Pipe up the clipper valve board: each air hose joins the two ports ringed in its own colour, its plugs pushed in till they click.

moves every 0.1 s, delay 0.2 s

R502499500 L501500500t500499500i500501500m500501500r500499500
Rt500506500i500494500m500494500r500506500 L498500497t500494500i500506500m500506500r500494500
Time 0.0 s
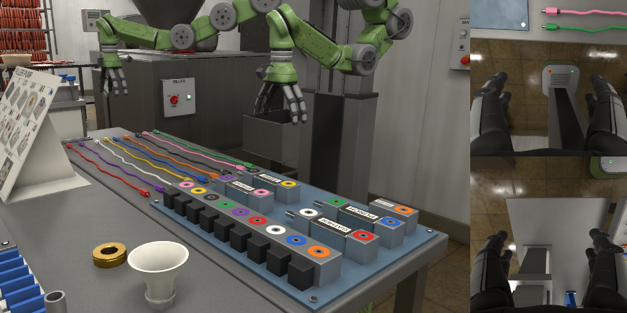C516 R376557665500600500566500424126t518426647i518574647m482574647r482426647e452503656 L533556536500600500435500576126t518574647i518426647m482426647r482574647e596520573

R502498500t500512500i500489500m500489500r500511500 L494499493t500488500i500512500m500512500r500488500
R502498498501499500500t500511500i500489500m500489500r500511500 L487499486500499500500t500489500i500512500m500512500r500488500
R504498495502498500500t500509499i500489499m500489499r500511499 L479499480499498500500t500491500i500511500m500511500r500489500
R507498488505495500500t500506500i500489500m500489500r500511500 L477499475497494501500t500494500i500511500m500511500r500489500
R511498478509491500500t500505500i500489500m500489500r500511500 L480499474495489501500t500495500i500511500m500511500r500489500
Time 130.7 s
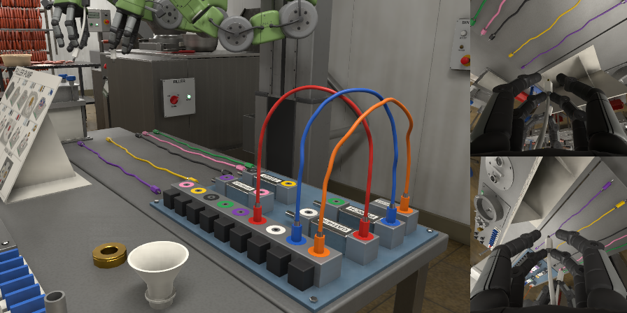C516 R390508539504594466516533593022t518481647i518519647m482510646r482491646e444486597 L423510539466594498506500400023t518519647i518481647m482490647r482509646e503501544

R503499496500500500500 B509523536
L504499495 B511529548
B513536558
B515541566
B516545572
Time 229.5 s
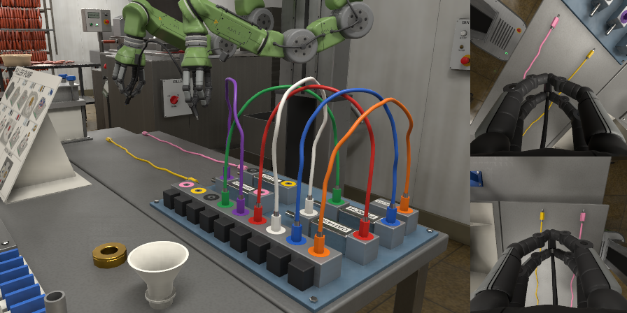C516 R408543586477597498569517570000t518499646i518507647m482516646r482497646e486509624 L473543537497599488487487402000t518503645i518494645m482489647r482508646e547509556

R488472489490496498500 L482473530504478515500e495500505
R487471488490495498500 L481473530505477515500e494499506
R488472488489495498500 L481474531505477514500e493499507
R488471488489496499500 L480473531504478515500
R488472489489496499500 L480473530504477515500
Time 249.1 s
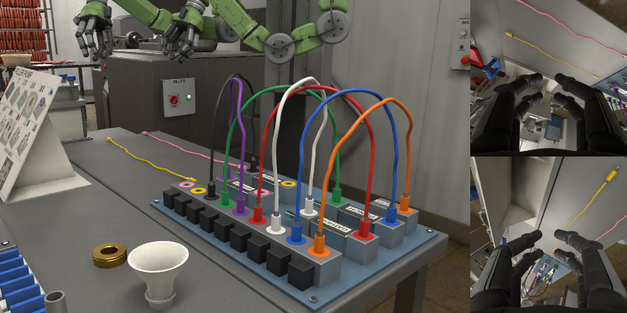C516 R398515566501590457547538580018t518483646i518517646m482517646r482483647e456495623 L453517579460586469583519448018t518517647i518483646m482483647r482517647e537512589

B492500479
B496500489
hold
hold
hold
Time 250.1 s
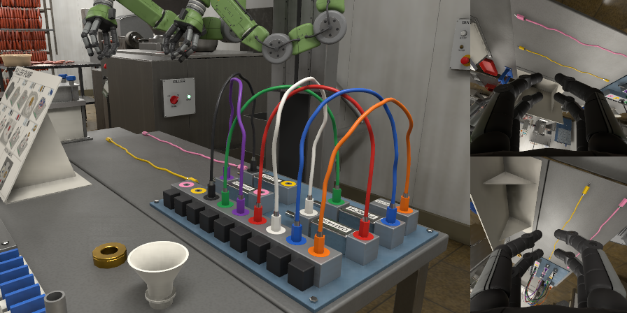C516 R397516576498591458551537577018t518483646i518517646m482517646r482483647e459495632 L453517585459587472579518442018t518517647i518483646m482483647r482517647e537512592

R511512509510504507500 L519513479498514490500
R513515512513505509500 L524516473498518487500
R515516514515506511500 L527517470498520484500
R515517515515506511500 L527518469498521484500
R515518515515506511500 L526519469498521484500
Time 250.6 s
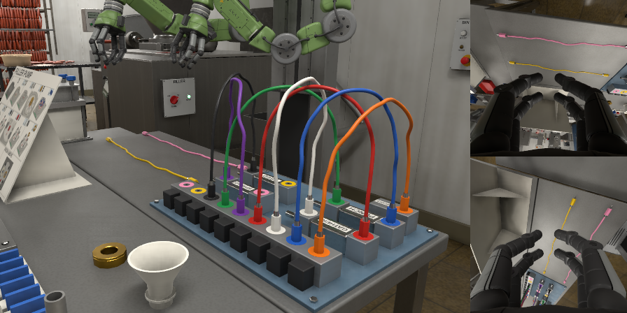C516 R401523582481596478553529580018t518483646i518517646m482517646r482483647e469500633 L464525573472594480561501421018t518517647i518483646m482483647r482517647e544511586

R515519514515506510500 L525519469498521484500
R514519514516507511500 L525519469498521483500
R514519514516507511500 L525519469498521483500
R515519513515506511500 L525519469498521484500
R515519513515506510500 L524518470498521484500
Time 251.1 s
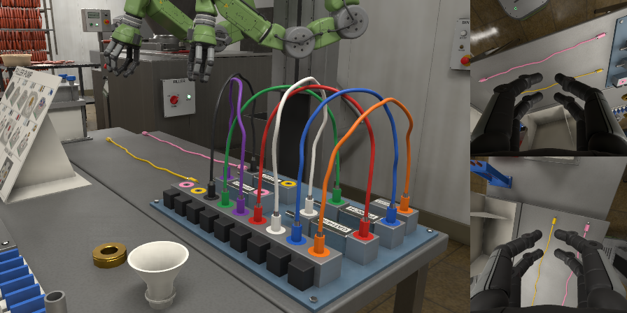C516 R408533591461592507558518580018t518483646i518517646m482517646r482483647e482506635 L478535556494599484525486404018t518517647i518483646m482483647r482517647e550506581

R515520514516507510500 L524518470497521484500
R515520514516507511500 L523518470497521484500e501498495
R515520513515506511500 L522519470498521484500e498504495
R514521513515506511500 L522519470498521484500
R514521513515506511500 L522519470497522484500
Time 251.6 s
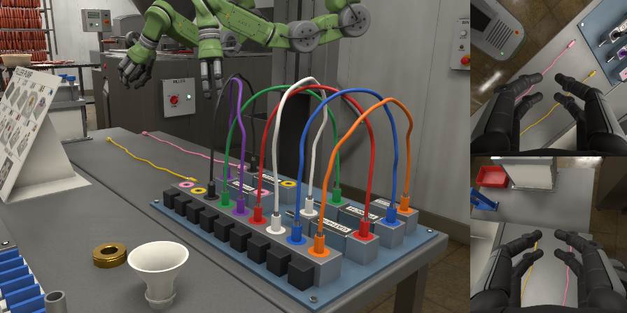C516 R414542598448579533563510577018t518483646i518517646m482517646r482483647e489511639 L489544542513597480487482403018t518517647i518483646m482483647r482517647e551504578

R514522513515507511500 L522519471497522484500
R515522513515507511500 L522520471498521484500
R514522513515506510500 L521519471498521485500
R514522513515506510500 L520519472498521485500
R512519512513506509500 L519518475497519486500
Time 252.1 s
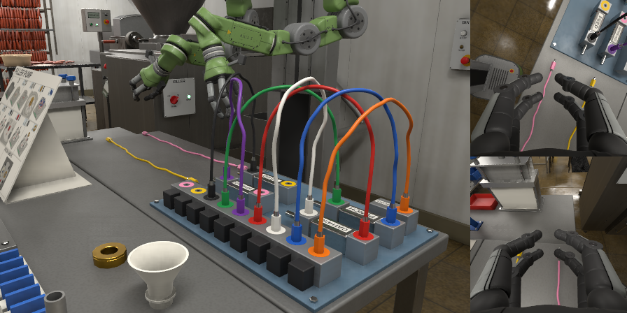C516 R421554606439552560571502570018t518483646i518517646m482517646r482483647e492515638 L502556524532589468443491418018t518517647i518483646m482483647r482517647e552505576

R511517511511505508500 L516515479497516488500
R508512508508504506500 L512511485498512491500
R505508505506502504500 L508507491499508495500
R503503503
R502501502 L501500500500501499500
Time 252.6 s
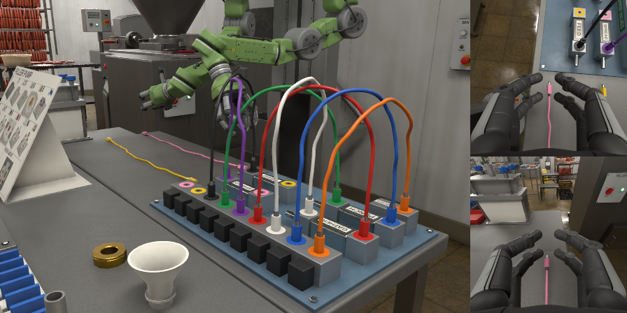C516 R425561610438534571576500566018t518483646i518517646m482517646r482483647e491517634 L508562515538582458425500434018t518517647i518483646m482483647r482517647e554508576

hold
hold
L501499500
L501499500
hold
hold
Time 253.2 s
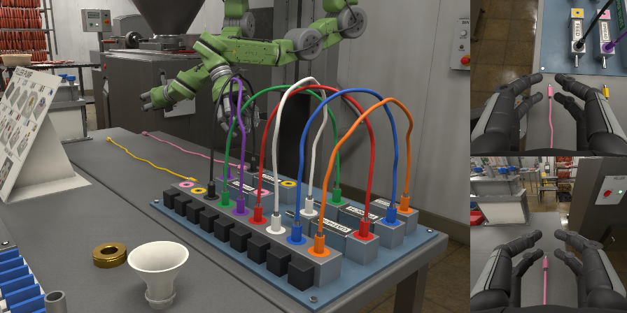C516 R425561610439534571576500565018t518483646i518517646m482517646r482483647e491517634 L508562515538582458425501434018t518517647i518483646m482483647r482517647e553508576

hold
hold
R500500501500501500500 L500499501
hold
R500500501
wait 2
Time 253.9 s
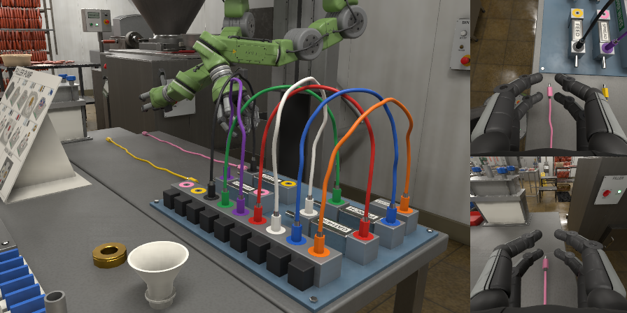C516 R425561610439534572576500565018t518483646i518517646m482517646r482483647e491517634 L508562515538582458425501434018t518517647i518483646m482483647r482517647e553508576

R500507501 L500501501
R498516500 L499502501499499501500
R496529500 L497504502499498501500
R495538499 L496505502499497500500
R495539500 L497505502
R496533500 L498504502500498500500
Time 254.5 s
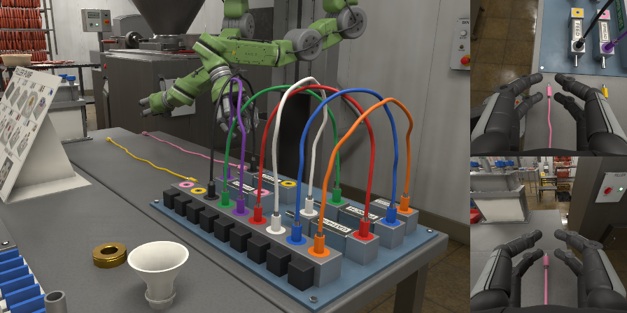C516 R424570610439534572576500564018t518483646i518517646m482517646r482483647e489522631 L507563516538582458426500432018t518517647i518483646m482483647r482517647e552509575

R498523500
R500514501
R501508501 L501499501
R501504501
hold
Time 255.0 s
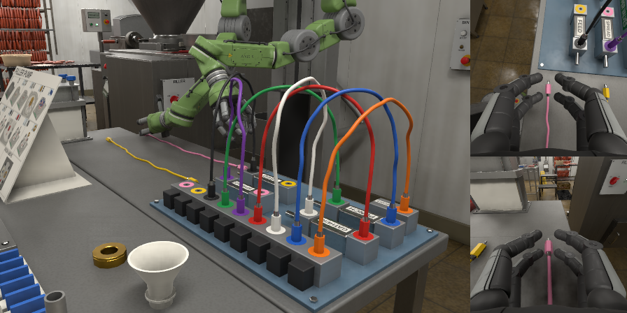C516 R422584610439534572576500565018t518483646i518517646m482517646r482483647e487525627 L506565516540582458428500431018t518517647i518483646m482483647r482517647e551509575

R501500500
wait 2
Rt500502500i500498500m500498500r500503500
Rt500505500i500495500m500496500r500505500
Rm500496500r500506500
Rt500505500i500495500m500496500r500506499
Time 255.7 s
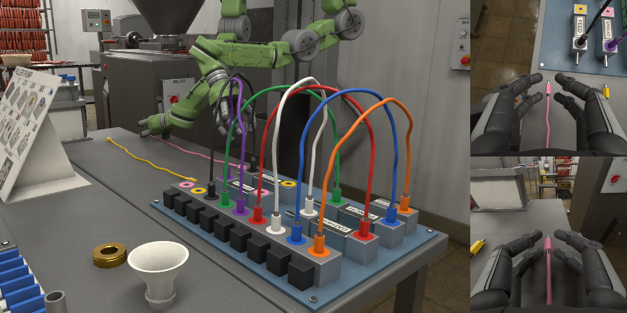C516 R422584610439534572576500565015t518485646i518515646m482515646r482484647e487525627 L506565516540582458428500431018t518517647i518483646m482483647r482517647e551509575

Rt500505500i500495500m500496500r500506499
Rt500505500i500495500m500496500r500506499
Rt500505500i500495500m500495500r500505500
Rt500505500i500495500m500499500r500500499
Rt500503498i500494497m500493497r500507497
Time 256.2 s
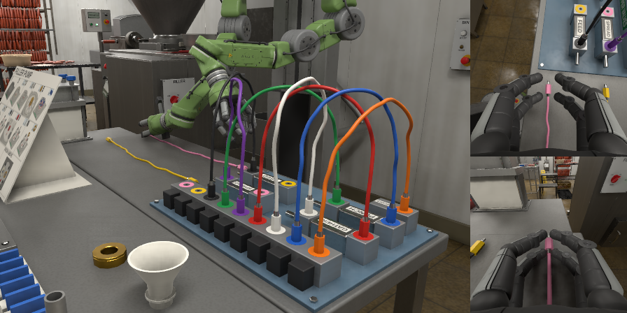C516 R422584610439534572576500565000t518492646i518508647m482512647r482489647e487525627 L506565516540582458428500431018t518517647i518483646m482483647r482517647e551509575

Rt500517490i500474485m500472485r500528484
R500500501t500531479i500457466m500455467r500545467
Rt500539468i500450449m500447448r500553448
Ri500451450
R500499501499500500500t500537469
R500497501497500498500 L500501501499500500500
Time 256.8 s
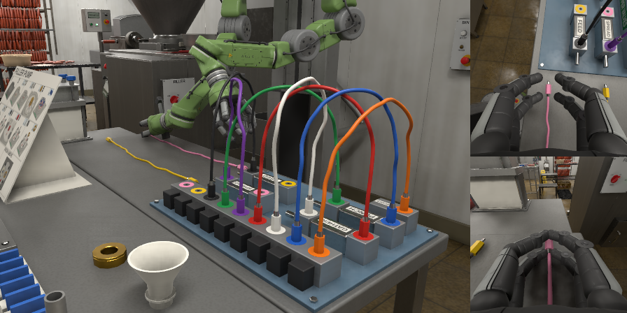C516 R422584610439534572576500565000t518497645i518505645m482510646r482491646e487525627 L506565516540582458428500431018t518517647i518483646m482483647r482517647e551509575

R500494501493500495500 L500503501
R499490502488500490500 L500506502498500499500
R499487503483500486500 L500508502497500498500
R499484503481500484500 L501510502497500497500
R499484502480500484500e506490522 L500511502497500497500
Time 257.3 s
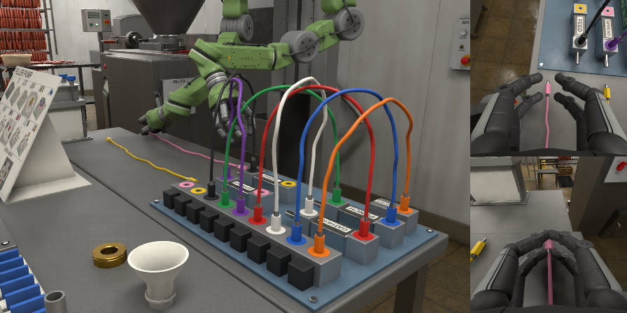C516 R422581610447557562576500565000t518497645i518505645m482510646r482491646e490524635 L506567516541580456428499431018t518517647i518483646m482483647r482517647e550511575

R499486501482500485500e505491517 L500512502495500496500
R498488501485500488500e503493512 L499512502493500493500
R499493501490500492500e502496507 L498515503489500489500
R500496501495500496500 L497516504485500485500
L497518505482500483500
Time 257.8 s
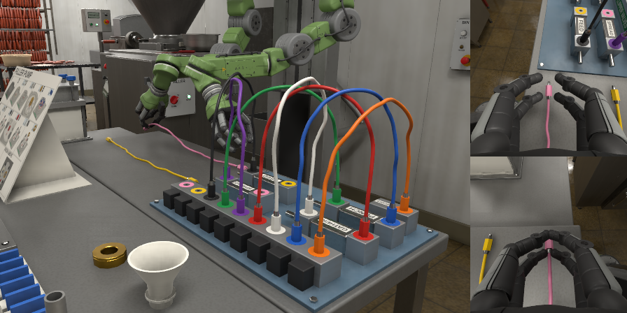C516 R422576610462581544576501565000t518497645i518505645m482510646r482491646e492520643 L505574517552566446428500430018t518517647i518483646m482483647r482517647e545513575

L496517505481500483500
L497515504485501486500
L498513503489501490500
Re499499499 L500511502e485509500
L501509502498500499500
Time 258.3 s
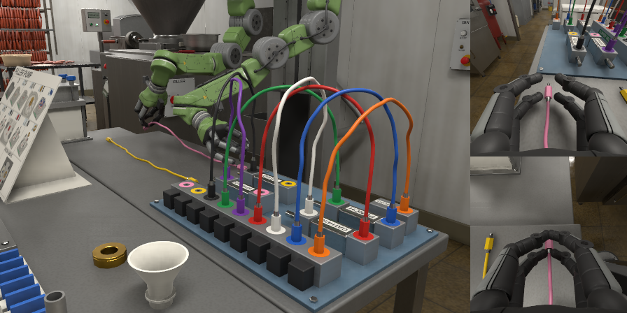C516 R421576610462582544576500565000t518497645i518505645m482510646r482491646e492520644 L504582518565534432428500431018t518517647i518483646m482483647r482517647e526515574

L502506501
L501503500
L502502500
L501501500
hold
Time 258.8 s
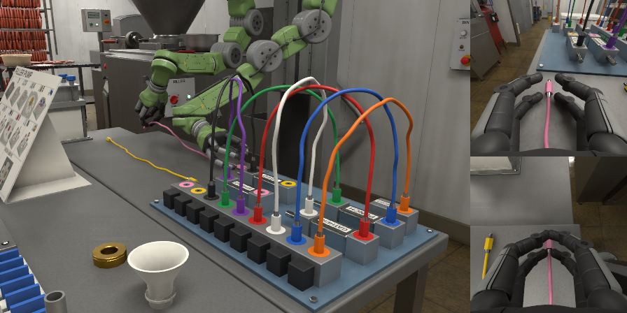C516 R422576610462582544576500565000t518497645i518505645m482510646r482491646e492520644 L504584518565534432428499431018t518517647i518483646m482483646r482517647e524517574

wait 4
R501499499
hold
hold
hold
Lt500495500i500504500m500505500r500495500
hold
Lt500495500i500504500r500495500
R501499500 Lt500495500i500504500m500506499r500495500
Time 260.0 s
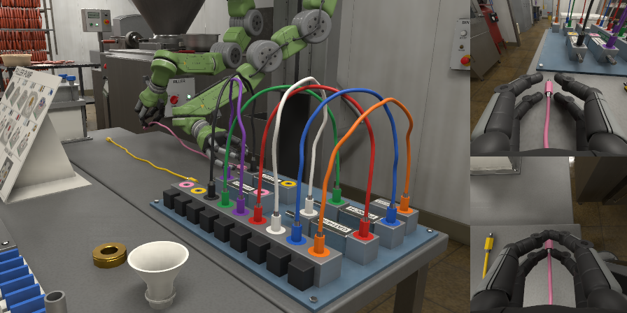C516 R421576610462582544576500565000t518497645i518505645m482510646r482491646e492520644 L504584519565534432428500431011t518513647i518486646m482484647r482514647e524517574

Lt500495500i500504500m500507499r500495500
Lt500495500i500504500r500495500
Lt500495500i500504500m500506500r500494500
Li500504501m500501500r500499500
Li500505500m500501499
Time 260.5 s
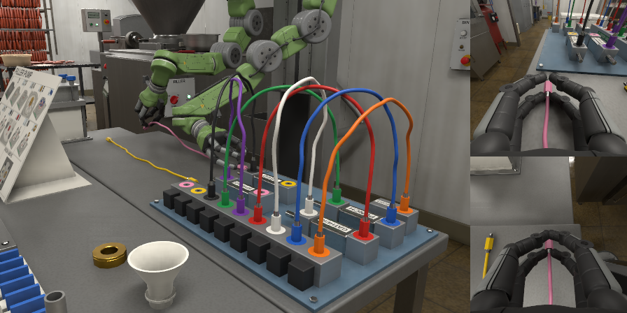C516 R421576610462582544576500565000t518497645i518505645m482510646r482491646e492520644 L504584518565534432428499431000t518505647i518491647m482488648r482509648e524517574

Lt500495500i500506500
Li500507499
Lt500495499i500507499
Lt500493496i500510495m500508497r500492497
Lt500479487i500530481m500528485r500472484
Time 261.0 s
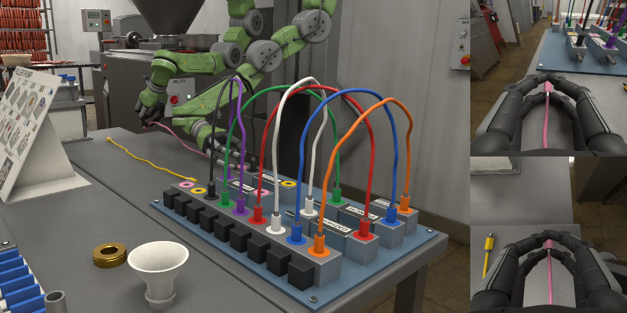C516 R421576610462582544576500565000t518497645i518505645m482510646r482491646e492520644 L504584518565534432428499431000t518504648i518492649m482487647r482509647e524517574

Lt500485492i500521489m500519492r500481491
Lt500471480i500540470m500539475r500461473
Lt500460466i500553447m500552453r500449451
Lt500459463i500554443m500553449r500448447
Lt500460464i500554444m500553450
Lt500460465i500554444
Lt500461466
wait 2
R502498500499500499500 L501498501502500502500
R502497499 L501495501505500505500
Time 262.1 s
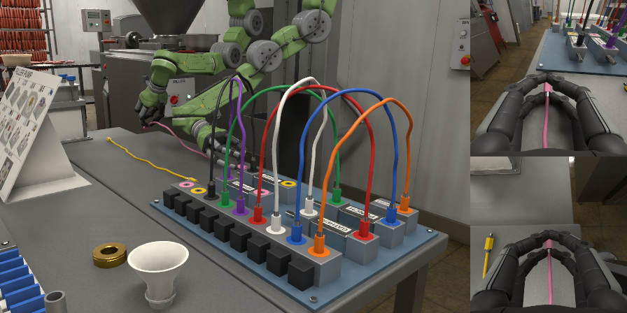C516 R421576610462582544576500565000t518497645i518505645m482510646r482491646e492520644 L504584518565534432428499431000t518501646i518493647m482489646r482508646e524517574

R503494498498500498500 L500489502509501509500
R505492497497499498500 L500484503513501512500
R506490496496499497500 L500480503517501515500
R506490496495499496500 L499478503519501517500
R505489495495499496500 L498477503519501518500
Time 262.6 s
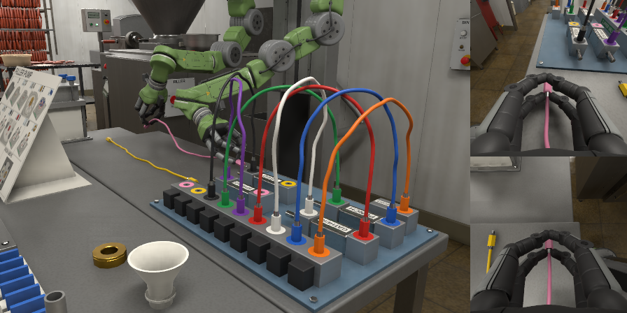C516 R423573609465585540575500566000t518497645i518505645m482510646r482491646e493519644 L503579520556557440427500432000t518501646i518493647m482489646r482508646e538516576

R505490494495499496500 L497478503519501518500
R504487491495501496500 L496477502518499517500
R504484487494503496500 L494475500516496517500
R504478480491506496500 L491472498512492517500
R503473474489508496500 L488470496508487516500
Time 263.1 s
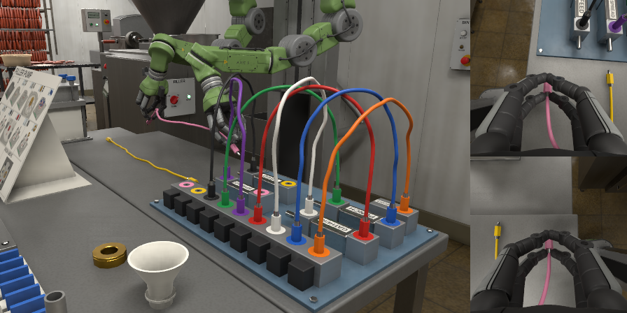C516 R425567604472591532576501565000t518497645i518505645m482510646r482491646e492516643 L500568521532588464428498431000t518501646i518493647m482489646r482508646e550512575

R502468468488511496500 L486467494505483514500
R501465464488513496500 L484466493504481514500
R502464462487514496500 L482465492503480514500
R502465462486514496500 L482465492503479514500
R503465462486514496500e484482480 L483464493503479514500
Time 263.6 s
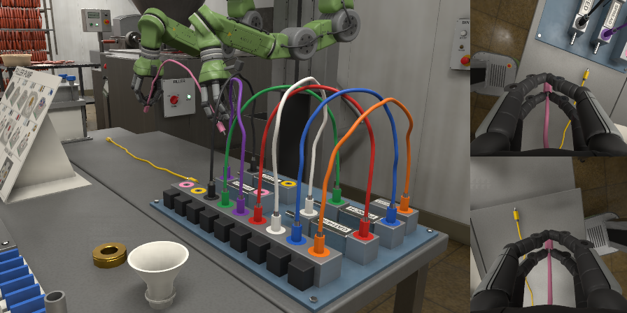C516 R427549584484598514589508545000t518497645i518505645m482510646r482491646e484509634 L490549518513597481456488411000t518501646i518493647m482489646r482508646e547507570

R503464462486513496500e485482480 L483464494503480514500
R503464462486513496500e485483481 L483465494503480514500
R503465462486513496500e486484481 L482466495504480514500
R503465461487514496500e487483481 L481465494503480514500
R503465461486514496500e488485481 L481465494503480514500e491488490
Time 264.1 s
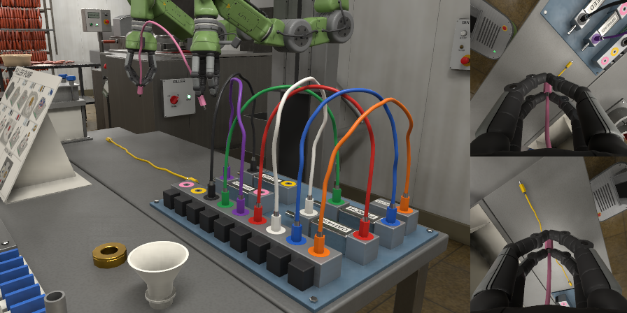C516 R428533565492600495597509522000t518497645i518505645m482510646r482491646e477500624 L481533515495599487491487401000t518501646i518493647m482489646r482508646e542501564

R503465461486513496500e489487482 L481465495503480514500e492487491
R503465462486513496500e489489482 L481465495503480514500e492488491
R504469466487512496500e493494489 L483469496503482513500e490495491
R503472470489511497500 L485473496502484511500
R502480478492508498500 L489480498502488508500
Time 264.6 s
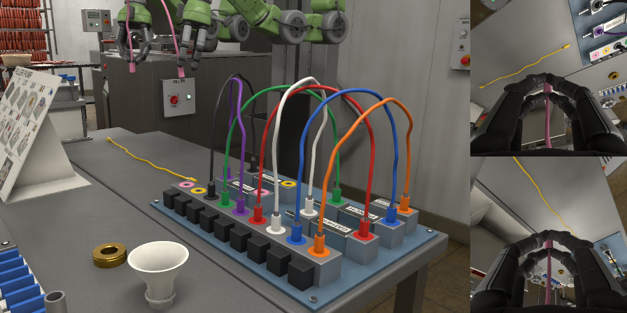C516 R430514543496596472600503495000t518497645i518505645m482510646r482491646e472493615 L469514511474596487532496405000t518501646i518493647m482489646r482508646e538496559

R501487486495505499500 L493486499501493506500
R502494495497502499500 L497494500
hold
R501499502 L501499502500500500500
hold
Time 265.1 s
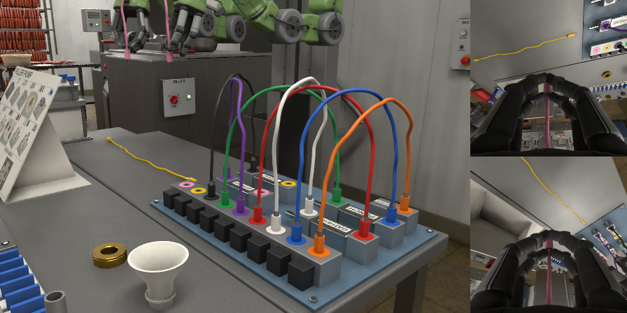C516 R430509537496594466599500488000t518497645i518505645m482510646r482491646e470492612 L466510511469594486540500408000t518501646i518493647m482489646r482508646e536496558

hold
L501500500
hold
R501500501 L502500500
hold
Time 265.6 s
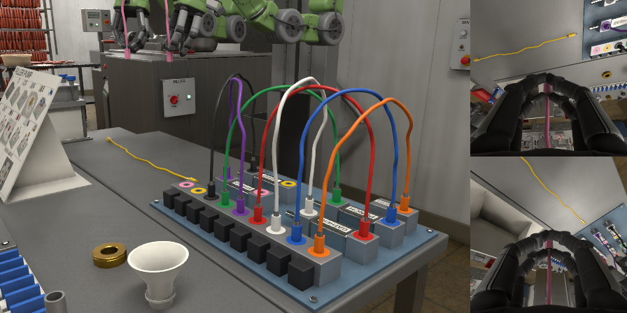C516 R430509537496594466599500488000t518497645i518505645m482510646r482491646e470492612 L466510510469594486540500409000t518501646i518493647m482489646r482508646e535496558

hold
hold
Lt500489491i500528481
Lt500519501i500489499
hold
Li500486501
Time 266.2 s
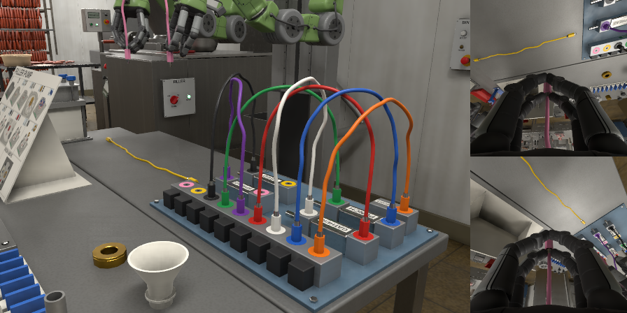C516 R430510537496594466599500488000t518497645i518505645m482510646r482491646e470492612 L466510510469594486540500409000t518506645i518495646m482489646r482508646e536496557

hold
Lt500501500
hold
hold
hold
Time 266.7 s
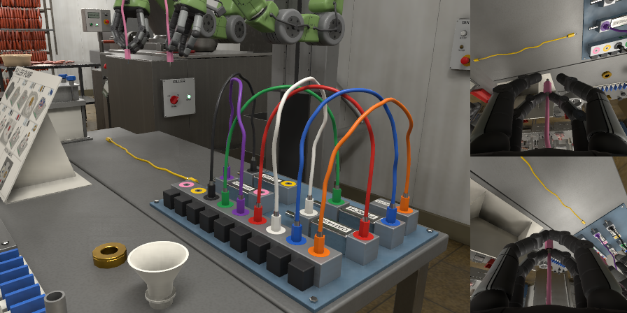C516 R430510537496594466599500488000t518497645i518505645m482510646r482491646e470492612 L466510510469594486540500409023t518520647i518481647m482489646r482508646e536496558

hold
hold
hold
L501498502
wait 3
Rt500504496i500479486
Rt500484502i500514501
hold
hold
Ri500509502
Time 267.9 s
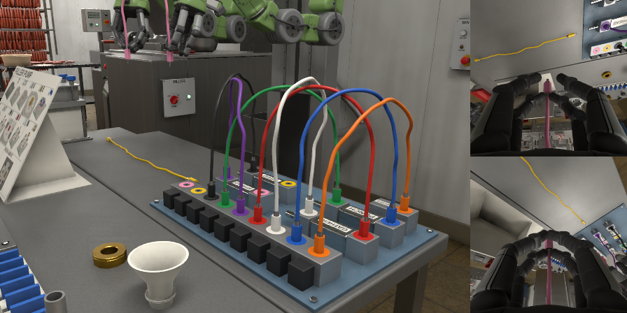C516 R430510537496594466599500488010t518485646i518511645m482510646r482491646e470492612 L466510511469594486540500409023t518520647i518481647m482489646r482508646e536496558

hold
hold
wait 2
B502501504
B509506516
L501500500 B518513532
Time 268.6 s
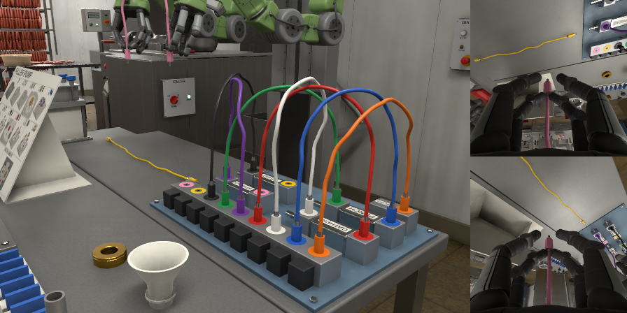C516 R430510537496594466599500488023t518481647i518519647m482510646r482491646e470492611 L466510511469594486540500409023t518520647i518481647m482489646r482508646e536496557

B526519548
B533524560
B537528569
B539529571
B537528570
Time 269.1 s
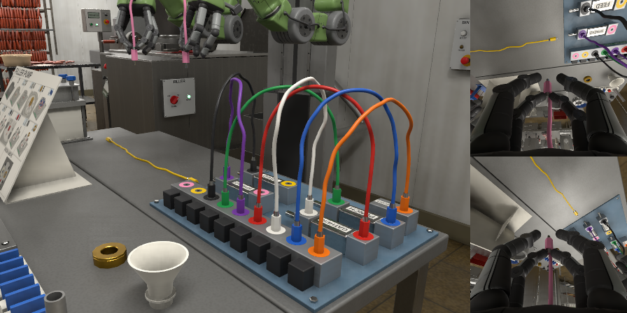C516 R447510500502594466600500507023t518481647i518519647m482510646r482491646e474492580 L488510481472594481556499417023t518520647i518481647m482489646r482508646e548496539

L502496506 B534525563
B528521553
B520515538
B511508521
hold
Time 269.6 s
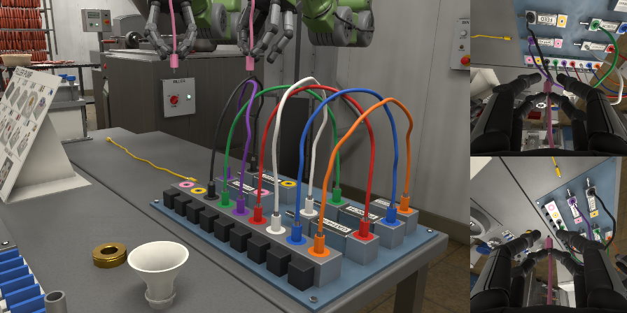C516 R477510461509594468596500527023t518481647i518519647m482510646r482491646e486492547 L521510451476594476572500431023t518520647i518481647m482489646r482508646e567496522

hold
hold
hold
hold
hold
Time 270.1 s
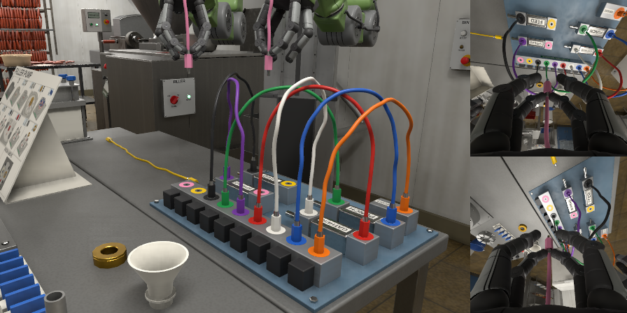C516 R478509462510594467596500528023t518481647i518519647m482510646r482491646e486492545 L522509451477594475573499432023t518520647i518481647m482489646r482508646e568496521

hold
hold
hold
hold
hold
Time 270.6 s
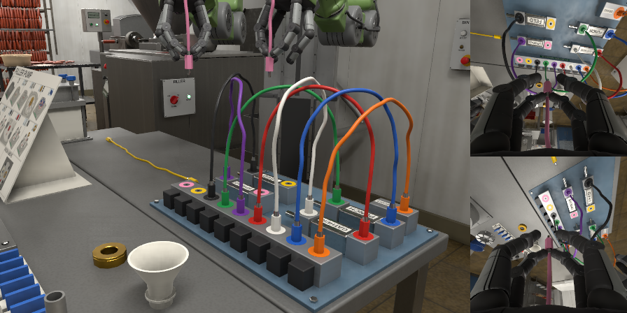C516 R479510460509594468596500528023t518481647i518519647m482510646r482491646e486492545 L523510450477594475573500432023t518520647i518481647m482489646r482508646e568496520

hold
hold
hold
hold
hold
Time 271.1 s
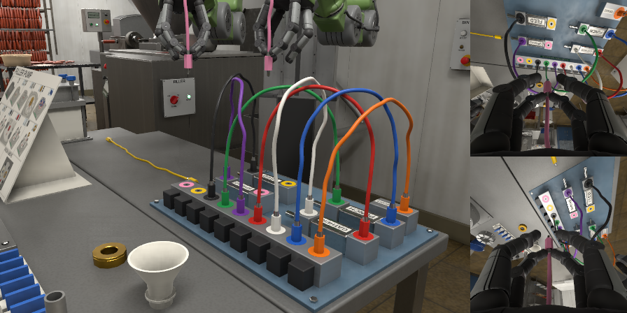C516 R478510460510594467596500528023t518481647i518519647m482510646r482491646e486492544 L522510450477594475573500432023t518520647i518481647m482489646r482508646e568496520

hold
hold
hold
hold
hold
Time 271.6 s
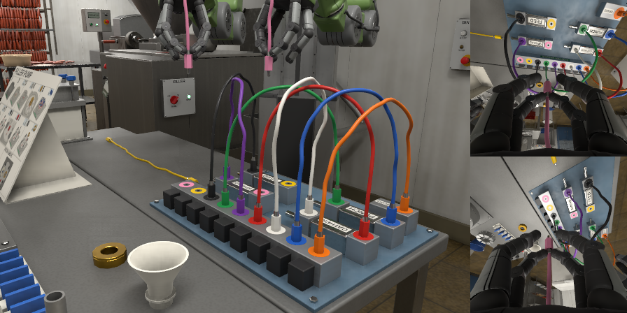C516 R478510460510594467596500528023t518481647i518519647m482510646r482491646e486492545 L522510450477594475573500432023t518520647i518481647m482489646r482508646e568496520

R500505501 L500505501
R499514501 L500514501
R498527500 L499527500
R497538499 L498538499
R497548499499501500500 L497548498499501500500
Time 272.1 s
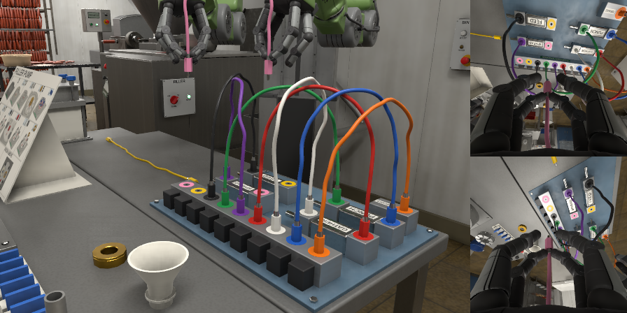C516 R478514460510594467596500528023t518481647i518519647m482510646r482491646e486496545 L522514450477594475573499432023t518520647i518481647m482489646r482508646e568500521

R496554499 L497554498
R496556499 L497556499499501500500
R496556499 L497555499
R497553499 L498553499
R498548499499501501500 L498548499
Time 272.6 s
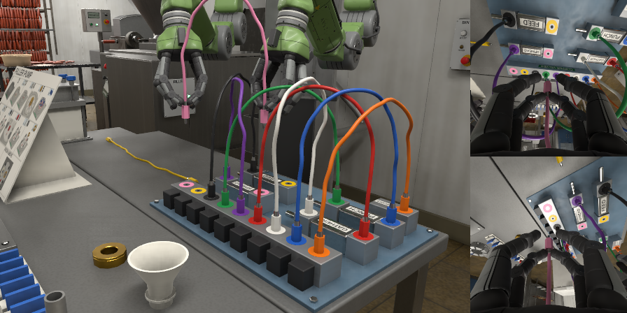C516 R476543459510594467596500528023t518481647i518519647m482510646r482491646e487511550 L520543448477594475572499431023t518520647i518481647m482489646r482508646e570515525

R499540500 L499540500
R500531501 L500531500
R500520501 L501521501
R500511501 L501512501
R500504501 L501505501500501500500
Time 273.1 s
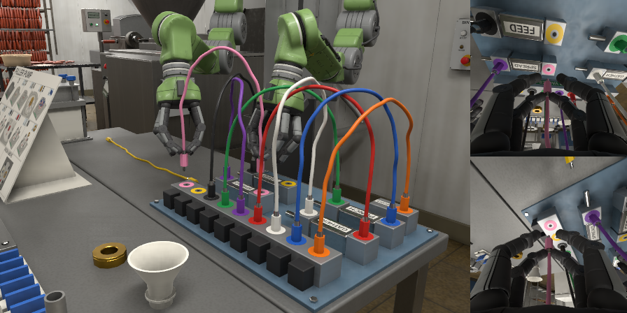C516 R475563458509594467596501527023t518481647i518519647m482510646r482491646e487518553 L519563448477594475572499431023t518520647i518481647m482489646r482508646e572522529

hold
hold
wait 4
R501499501
hold
hold
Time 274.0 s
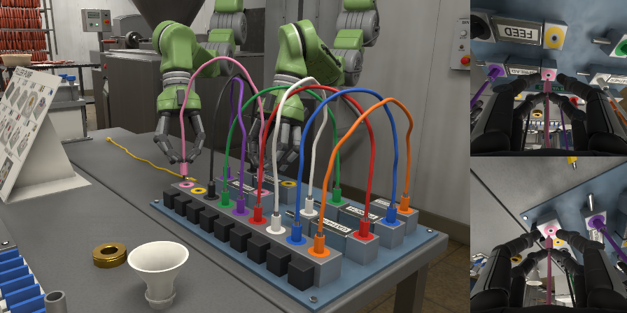C516 R475564458509594466596501527023t518481647i518519647m482510646r482491646e487519554 L520564448477594475571499430023t518520647i518481647m482489646r482508646e572522529

hold
R501500502 L500500501
R502501502 L501501501
R503503502 L501502501
R503504503 L501503500
R502505503 L501505500
R501505502 L501505500
R501506502 L501505501
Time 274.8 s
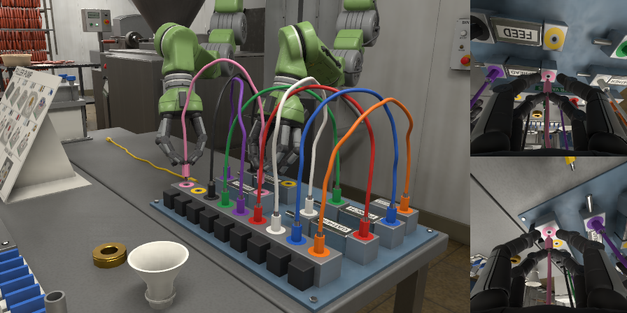C516 R476566459509594466596501527023t518481647i518519647m482510646r482491646e488520555 L520566447477594475571499430023t518520647i518481647m482489646r482508646e572523529

R501505502 L500505501
R501504501 L500504501
R500504501 L501503501
L501504501
hold
